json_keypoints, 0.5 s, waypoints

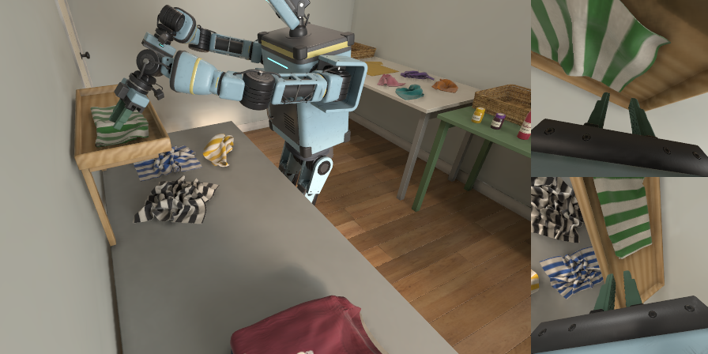R 579 -160 1275, 57 0 -82, 82 1 57, 16. L 733 152 1216, 66 -3 -75, -16 97 -18, 34. Base. Camera 715 1145 1611, -36 -75 -56, -90 44 0
{"right": {"points": [510.2, -159.8, 1373.1, 564.3, -160.1, 1264.5, 593.5, -159.7, 1284.9]}, "left": {"points": [654.2, 155.9, 1306.5, 728.6, 178.2, 1211.2, 737.3, 125.9, 1220.9]}, "base": [0.0, 0.0, 0.000]}

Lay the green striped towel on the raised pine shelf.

{"right": {"points": [490.7, -168.6, 1373.8, 544.5, -168.9, 1265.1, 573.7, -168.5, 1285.4]}, "left": {"points": [660.1, 166.0, 1295.4, 741.4, 189.1, 1205.4, 739.6, 131.3, 1207.5]}, "base": [0.1, 0.0, 0.000]}
